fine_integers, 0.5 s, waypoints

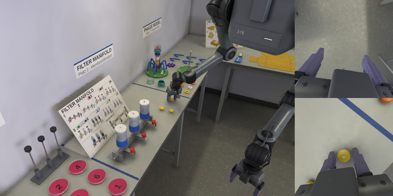R 144 -437 23, -10 -28 -96, -93 36 -1, 43. L 438 275 61, 0 0 -100, 0 -100 0, 94. Base. Camera 1116 437 904, -54 -63 -56, -76 65 0
14412,-43737,2327,16359,-23777,2540,4297,43763,27479,6119,-31414,1,-2,9400,0,0,0

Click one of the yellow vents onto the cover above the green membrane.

14387,-43726,2302,16465,-23708,2547,1797,43765,27473,6122,-31416,2,-1,9400,7,-3,3
